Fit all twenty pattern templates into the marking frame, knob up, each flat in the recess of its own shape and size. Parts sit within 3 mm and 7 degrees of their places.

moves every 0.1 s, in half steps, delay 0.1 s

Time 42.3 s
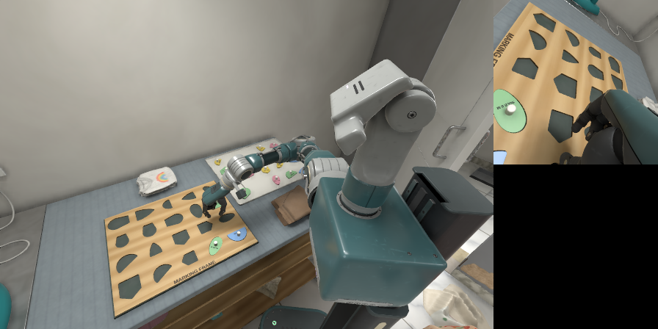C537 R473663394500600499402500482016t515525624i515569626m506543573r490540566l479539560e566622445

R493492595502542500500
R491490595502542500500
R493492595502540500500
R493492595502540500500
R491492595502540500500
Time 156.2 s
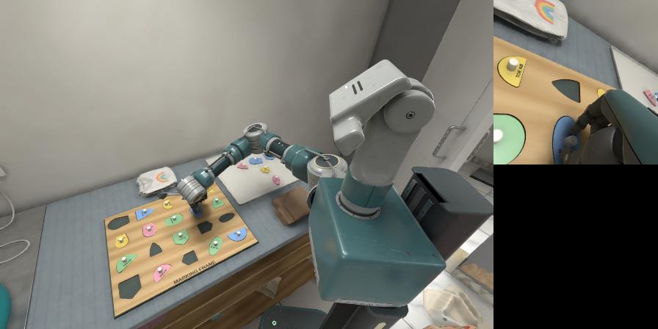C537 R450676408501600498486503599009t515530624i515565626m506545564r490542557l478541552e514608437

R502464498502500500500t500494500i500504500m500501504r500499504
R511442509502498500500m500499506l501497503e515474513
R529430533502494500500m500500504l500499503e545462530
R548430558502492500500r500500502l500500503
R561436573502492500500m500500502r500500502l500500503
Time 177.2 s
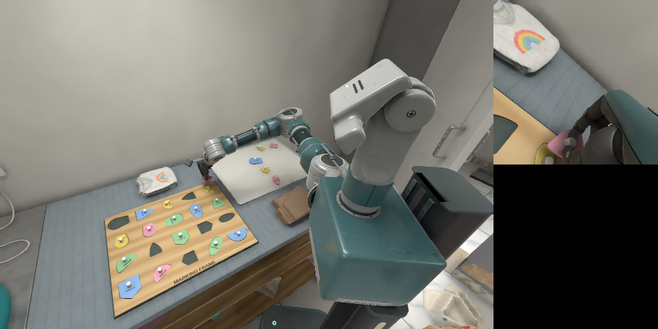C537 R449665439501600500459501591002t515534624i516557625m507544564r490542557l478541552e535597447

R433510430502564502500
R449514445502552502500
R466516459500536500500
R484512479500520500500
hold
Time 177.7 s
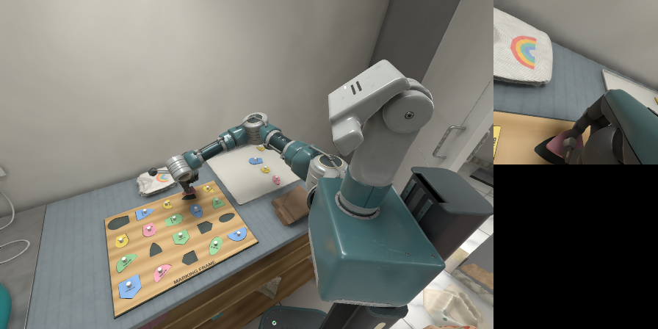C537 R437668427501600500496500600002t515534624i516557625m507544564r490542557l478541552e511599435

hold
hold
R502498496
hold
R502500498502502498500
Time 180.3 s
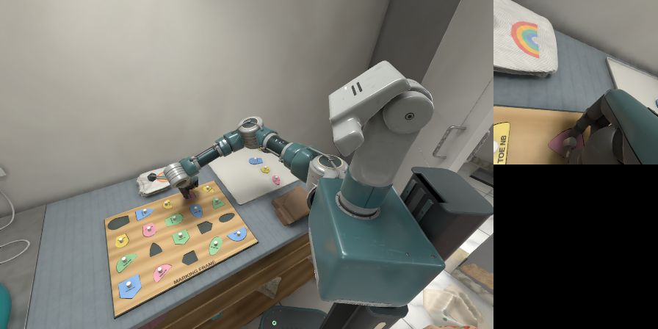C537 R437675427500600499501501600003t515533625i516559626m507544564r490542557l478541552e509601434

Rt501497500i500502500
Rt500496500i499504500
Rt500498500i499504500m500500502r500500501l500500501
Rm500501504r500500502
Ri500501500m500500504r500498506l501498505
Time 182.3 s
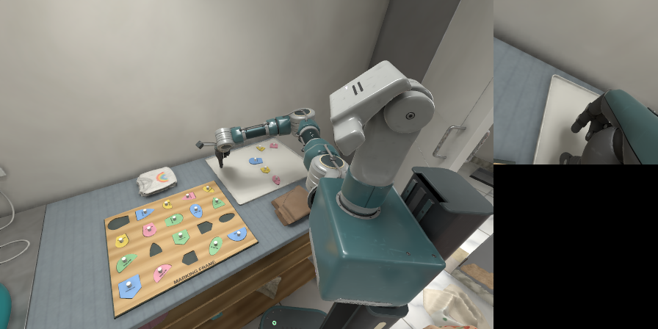C537 R474662474500600500474500596016t515525625i515569626m506543574r490540566l478539559e566598449

R577500591500486500500
R577504591500484500500
R577506591502484500500
R577506589502486500500
R577508589500486500500
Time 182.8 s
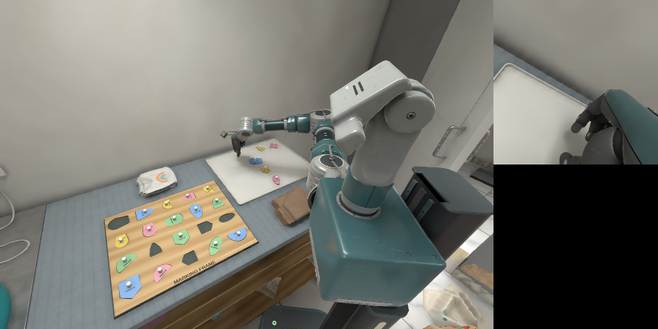C537 R495663500500600500460500592016t515525625i515569626m506543574r490540566l478539559e582597446

R575506589500486500500
R575508589500484500500
R575506589500484500500
R575508587500486500500
R568510582502486500500
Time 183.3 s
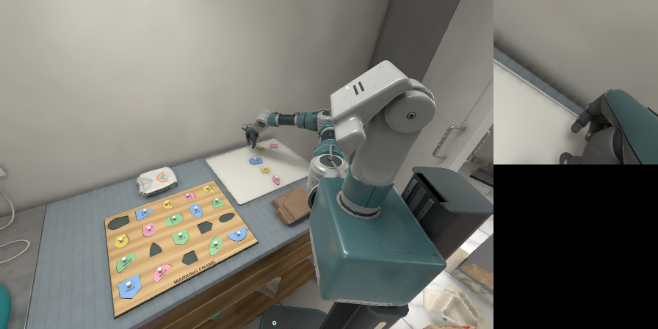C537 R512665522500600499450500586016t515525625i515569626m506543574r490540566l478539559e584597446

R552514563502488500500e471536507
R536516543502490500500
R518512518
hold
hold
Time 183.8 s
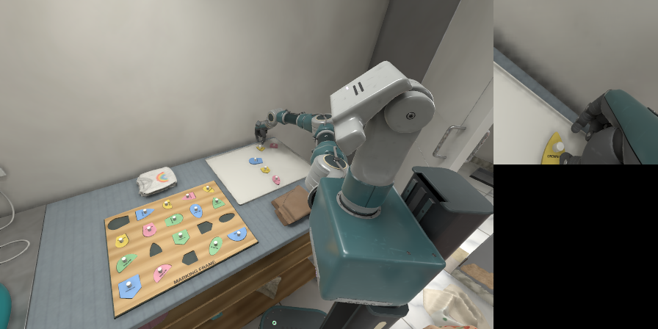C537 R523669535500600500443500582016t515525625i515569626m506543574r490540566l478539559e580601447

hold
hold
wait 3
R499498492
hold
hold
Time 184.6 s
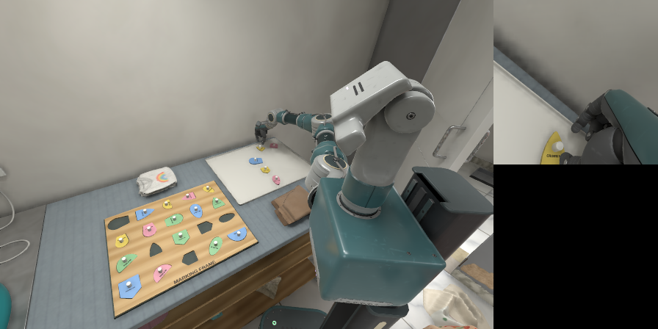C537 R522669534500600500443500582016t515525625i515569626m506543574r490540566l478539559e581601447

R502496496
R502500496t500503499i500496499
R500508496t501507498i501492498m500500498r500500498l501500499
R498516496t500501500i500498500m500501500r500499500l501500500
R497520494t500504499i500496499m500500499r500500499l500500499
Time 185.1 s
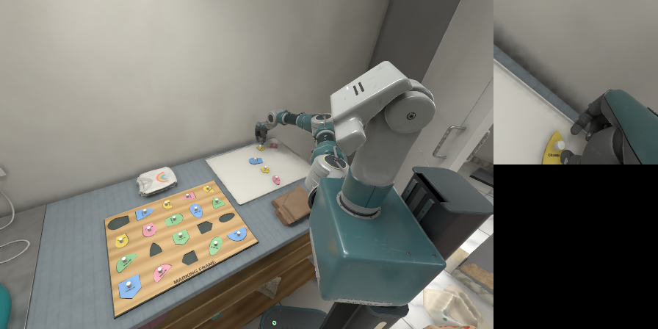C537 R522672535500600500443500582010t515528624i516564625m506543573r490540565l479539559e580601447

R499522494t500504499i500496499m500500497r500500497l500500498
R499522494t500499501i500501501m500500501r500500501l500500501
R500516496t500500501i500499501
R499510494t500501501i500498501
R501504494t500504500i500495500
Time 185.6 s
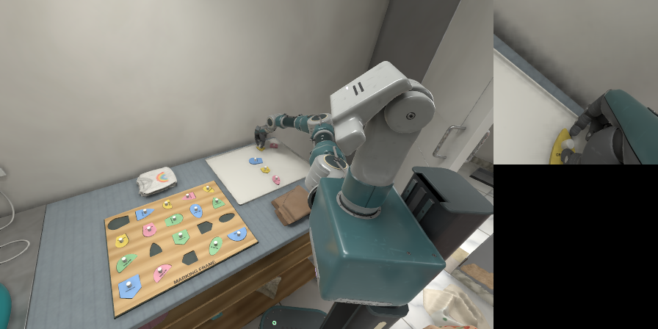C537 R522676535500600500443500582007t515530624i516562626m506543574r490540566l479539559e577602447

Rt500504500i500495500
Rt499504500i500494500
Rt500504500i501494500
Rt500503499i501496498m500500499r500500499
Rt501507498i501493497m500500497r500500497l501500497
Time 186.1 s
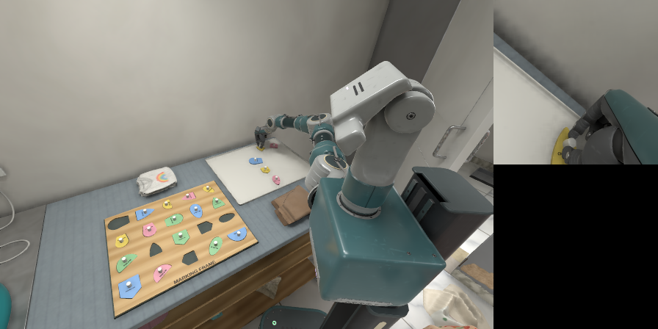C537 R522677535500600500443500582002t515533625i516557626m506543574r490540566l479539560e577602447

hold
R499484494t501509498i501492498m500500497r500500497
R499458494m500500497r500500497l500500498
R490446475498502500500m500500497l500500498
R473450444498506498500t501508498m500500497r500500497l500501498
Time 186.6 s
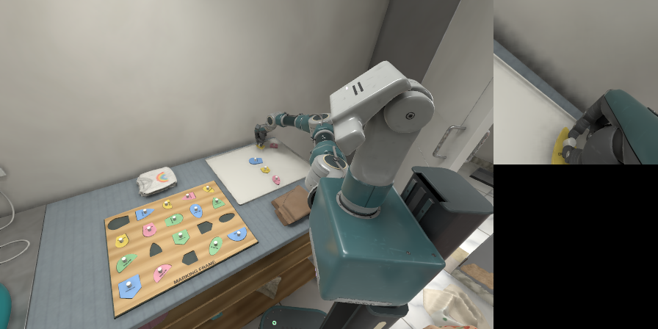C537 R521671533500600500444500583001t515534624i516557626m506544569r490540561l479539556e580601447

R454462416500508498500
R445476403502508500500m500500497r500501498l501501498e533490489
R440488397500508500500e525498490
R438494395500508500500
R438494393500508500500m500501498r500501499l500501499
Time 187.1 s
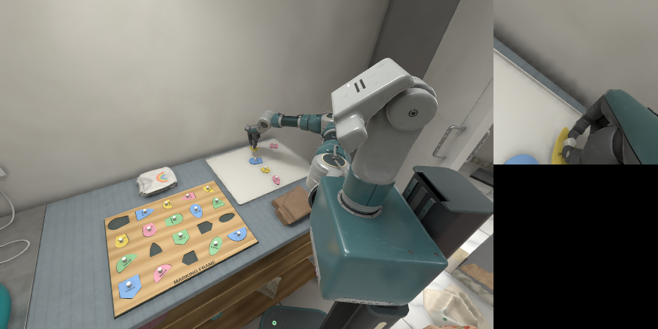C537 R506665507501600500450500586002t515534625i516557626m506544566r490540559l479541553e589598444

R438492393500508500500
R438492393498508500500
R438492395498508502500r499501499e473504509
R438494395500508502500e465506511
R438494395500508500500
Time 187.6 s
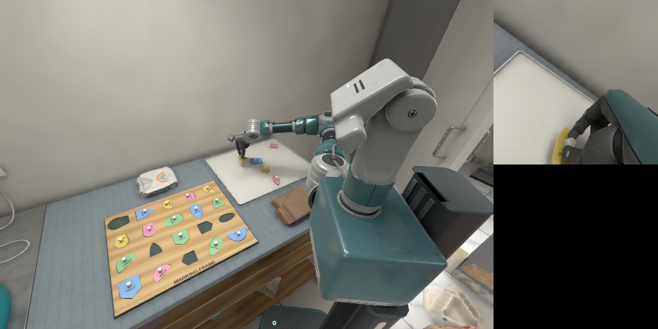C537 R491663480500600500456500590002t515534625i516557626m506545564r490542558l478542552e584598446

R438492395500508500500
R438492395500508500500
R438492393498508500500
R440492393498508500500
R440494393500508500500
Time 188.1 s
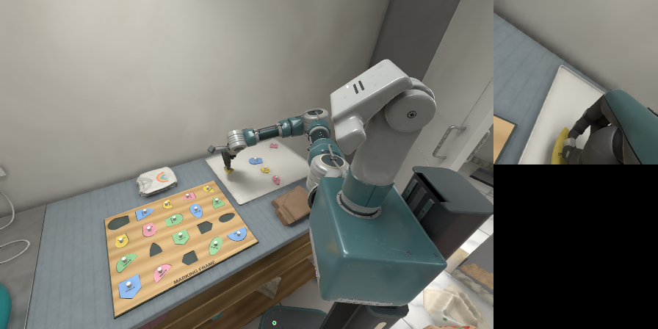C537 R475661454500600500463500593002t515534625i516557626m506545564r490542558l478542552e567597449

R440498393500508500500
R438502393500508500500
R440504393500508500500
R440504393500506500500
R442504393498506500500e385494471
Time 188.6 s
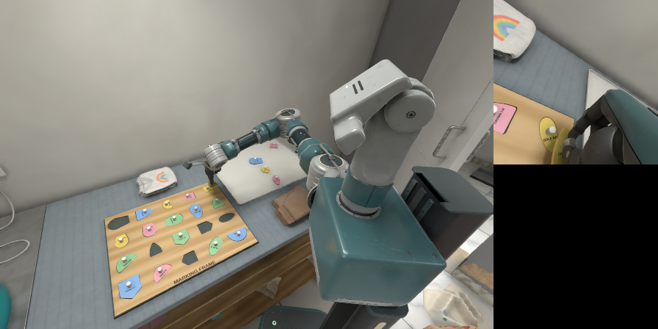C537 R461662430501600500468500595002t515534625i516557626m506545564r490542558l478542552e539598448

R442504393498508500500e384488463
R440504393500508502500
R442506393500508500500
R442504393500508500500
R442506395500508500500e403508431
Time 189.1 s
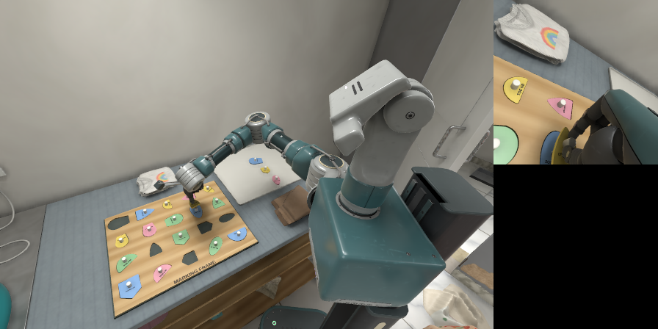C537 R445664403501600500475501597002t515534625i516557626m506545564r490542558l478542552e510598435

R442506393500508502500e406506420
R442504395500508502500
R442502393500506500500
R444504395500506500500
R444506397498508500500
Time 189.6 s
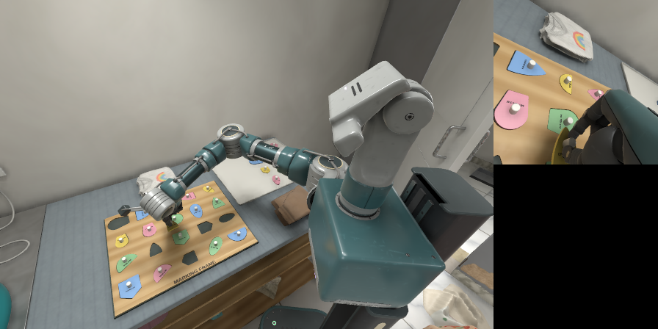C537 R428665374501600500482500598002t515534625i516557626m506545564r490542558l478542552e488601412

R451510410498508502500e449510408
R466516433e463510425
R480514460500502502500
R494508482
hold
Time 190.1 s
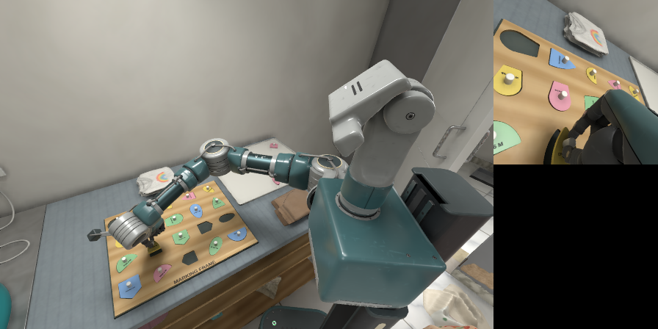C537 R421668362501600499486501599002t515534625i516557626m506545564r490542558l478542552e479604397

R502498500t502508498
hold
hold
hold
R502500502
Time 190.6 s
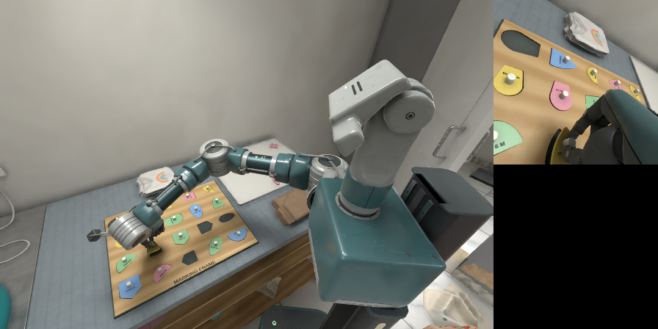C537 R421668362500600499486501599002t516534625i516557626m506545564r490542558l478542552e480604397

R502500504
hold
hold
hold
R500508500493500493500
R498516504485500485500
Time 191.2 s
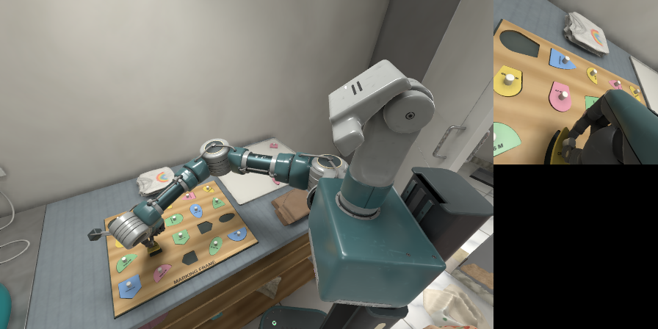C537 R421668363501600499486501599002t516534625i516557626m506545564r490542558l478542552e480604397

R499522506482502484500
R501520506485502487500
R502516500491500493500
R502510500
R500506500
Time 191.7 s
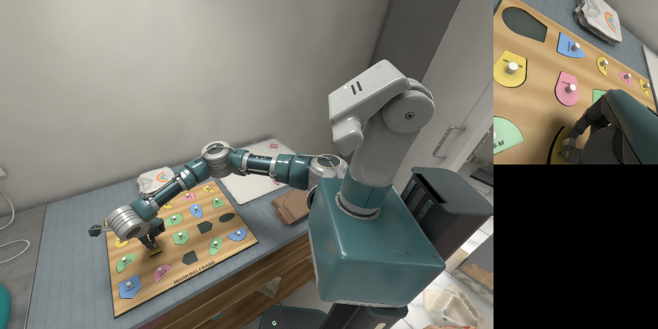C537 R421674364511598487487515598002t516534625i516557626m506545564r490542558l478542552e481607398

R500502502504500504500
R504504496517500510500
R507506489530500517500
R505506487523500514500
hold
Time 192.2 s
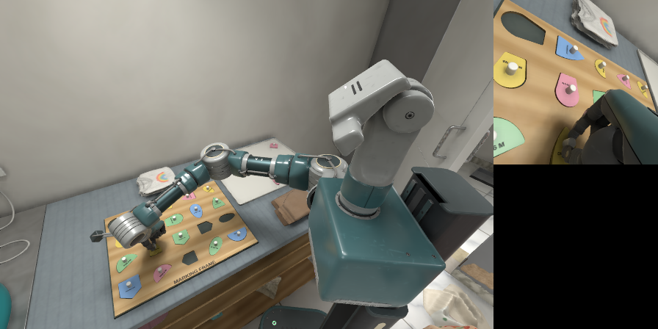C537 R421675363503600501487499599002t516534625i516557626m506545564r490542558l478542552e479608395

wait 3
Rt501506498i501494498
Rt500502499i500498499
Rt500499500i500501500
Rt500499500i500501500
Rt500498500i500502500
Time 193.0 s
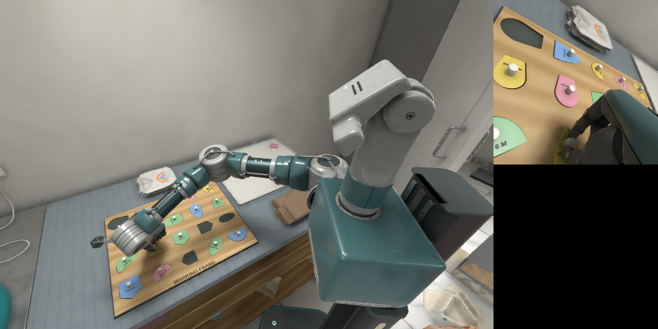C537 R421675363503600501487499599005t515532625i516558626m506545564r490542558l478542552e479608395

Rt500498500i499503500
Rt500495500i499507500m500500502r500500501l500499501
Rt500497500i499506500m500499505r500499504l500498503
Rt500499500i500503500m500500504l500499503
Rt500501500m500499506l501498503
R502494498t500499500i500501500m500499504r500500502l501499503
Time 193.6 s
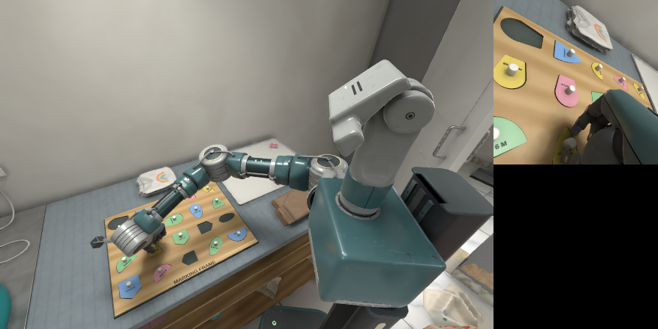C537 R421675363503600501487499599011t515528625i515565626m506544569r490541561l478540555e479608395

R502474500t500496500i500504500m500499504r500500502l501499503
R506454503500498502500i500504499m500500502r500500502
R525448530500494502500m500500502r500500502l500500502e519466550
R544458560500490502500r500500502e536468581
R558470585498490502500r500500502e552472600
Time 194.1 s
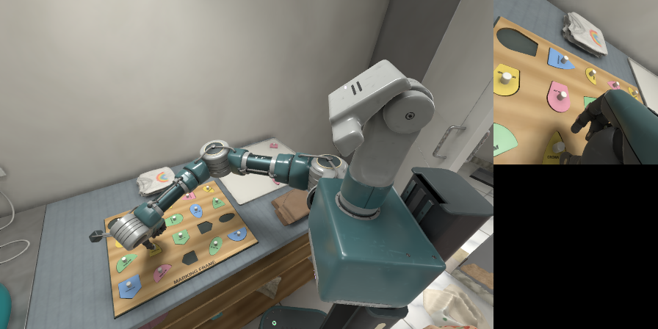C537 R425666369501600502483499599016t515525625i515569625m506543574r490541565l478539559e483602404

R563480593498490500500
R565484592500490500500
R565484592500488500500
R565486592500488500500
R565488594500490500500e594484582
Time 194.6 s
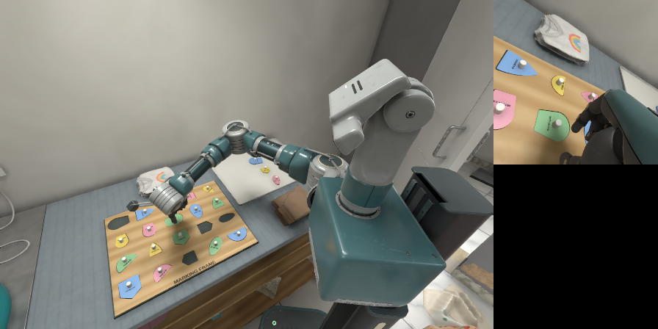C537 R442662393500600500473500596016t515525625i515569625m506543574r490540566l478539560e503598429

R565490594500490500500e599484573
R565488592500488500500
R565488594502488500500
R567490594502490498500
R567490594500490498500
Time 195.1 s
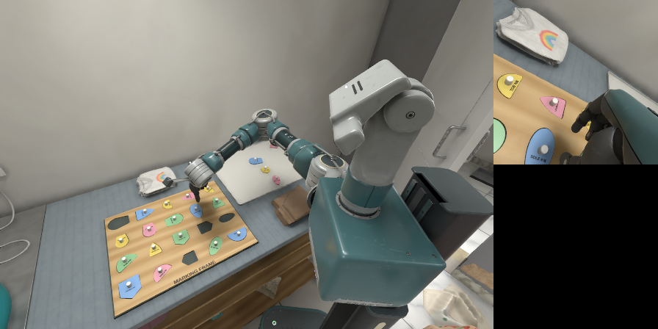C537 R458660418500600500464499593016t515525625i515569625m506543574r490540566l478539560e531596445

R565490592500490500500
R567494594500490500500
R567500594500490500500
R567504594502488500500
R567506592502488500500
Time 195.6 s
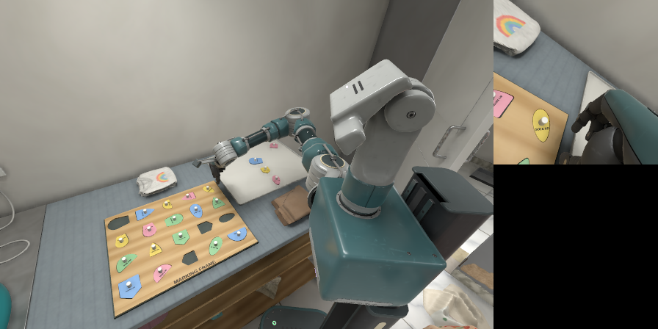C537 R473659440500600500456500590016t515525625i515569625m506543574r490540566l478539560e563597450

R567506594500490500500e607506484
R567506594500490500500e598510479
R567508592500490500500e590508477
R567510592500488500500e578506475
R567510592500488498500e568504476
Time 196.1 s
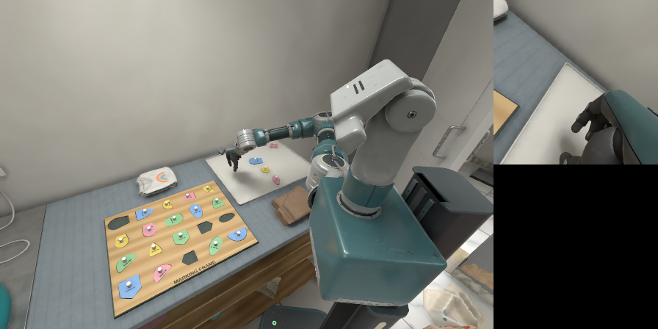C537 R491662466500600500446500584016t515525625i515569625m506543574r490540566l478539560e587599445

R567508592500490500500
R567510592502490500500
R567510592502488500500
R563512589500488500500e525498488
R558514583500490500500e513504493
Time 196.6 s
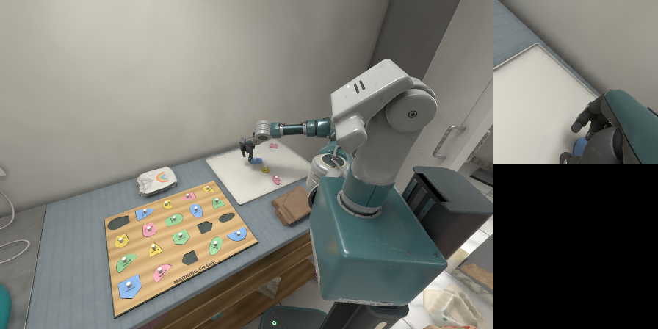C537 R508665490500600500438500579016t515525625i515569625m506543574r490540566l478539560e598598440

R546518566500492500500
R532518545502494500500
R516514521
R505504506
hold
